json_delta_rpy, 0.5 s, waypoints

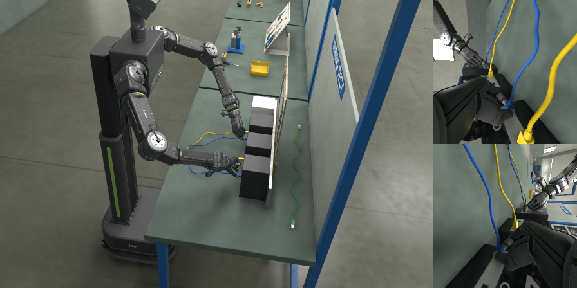R 555 -213 68, 67 1 -74, -10 99 -7, 2, tips 21 30 103, 13 51 106, 6 38 53, -8 36 47, -19 35 42. L 554 73 65, 66 -2 -75, 9 100 5, 2, tips 16 -30 104, 13 -52 105, 5 -38 53, -8 -36 47, -18 -35 43. Base. Camera 602 -1585 1329, -9 78 -62, 99 15 5

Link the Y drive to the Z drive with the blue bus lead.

{"right": {"position": {"x": -0.8, "y": -0.8, "z": -0.8}, "rotation": {"roll": 4.2, "pitch": 0.2, "yaw": -4.6}, "grip": 0.00, "thumb": {"thumb_x": -3.5, "thumb_y": 27.9, "thumb_z": -14.3}, "index": {"index_x": 6.9, "index_y": -33.4, "index_z": -19.2}, "middle": {"middle_x": 0.0, "middle_y": 0.0, "middle_z": 0.2}, "ring": {"ring_x": -0.1, "ring_y": -0.7, "ring_z": -0.2}, "little": {"little_x": 0.2, "little_y": 0.0, "little_z": 0.0}}, "left": {"position": {"x": -0.8, "y": 1.2, "z": -1.0}, "rotation": {"roll": -4.0, "pitch": -0.3, "yaw": 4.7}, "grip": 0.00, "thumb": {"thumb_x": -3.3, "thumb_y": -28.3, "thumb_z": -15.1}, "index": {"index_x": 5.7, "index_y": 30.1, "index_z": -16.5}, "middle": {"middle_x": 0.0, "middle_y": -0.1, "middle_z": 0.0}, "ring": {"ring_x": -0.1, "ring_y": -0.2, "ring_z": 0.0}, "little": {"little_x": 0.5, "little_y": 0.8, "little_z": 0.8}}, "base": {"forward": 0.3, "left": -0.1, "turn_left": 0.0}}
